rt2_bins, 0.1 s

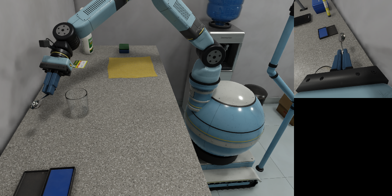R 913 436 132, 21 79 -57, 97 -23 4, 6. Camera 645 1060 526, -10 -81 -57, -99 10 4

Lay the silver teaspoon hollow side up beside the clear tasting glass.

0 128 116 119 125 129 138 244
